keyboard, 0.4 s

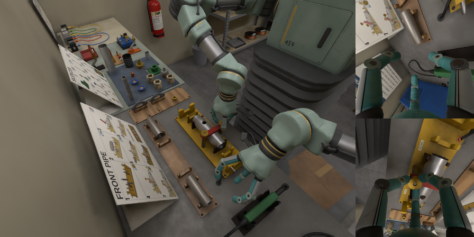R 147 575 448, 0 100 0, -94 0 -35, 23, tips 0 -19 146, 19 7 146, -15 12 145. L 123 522 176, -52 82 -24, 67 57 48, 68, tips 0 42 147, 36 -21 147, -36 -21 147. Base. Camera 687, -5 76 64, 100 7 0

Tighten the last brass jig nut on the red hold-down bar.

R> x1 thumb -1 -27 15 index 38 10 24 middle -23 26 21
